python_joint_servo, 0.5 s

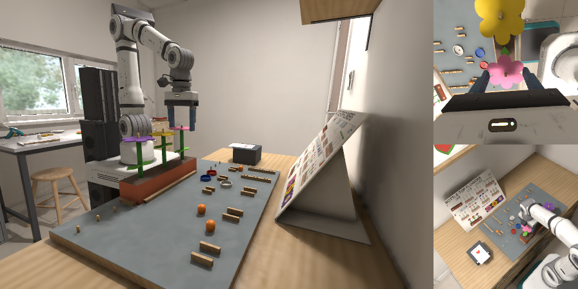R joints 14 -11 130 0 60 -104, 354 -74 193, 0 0 -100, -100 1 0, 74. Torso joints 397. Camera 748 -665 281, -39 90 -21, 91 40 2
arm.servo_j([0.246, -0.186, 2.277, -0.003, 1.051, -1.808])
arm.gripper.move(0.074)
torso.move(0.397)

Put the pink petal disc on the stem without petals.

arm.servo_j([0.246, -0.178, 2.290, -0.003, 1.029, -1.808])
arm.gripper.move(0.067)
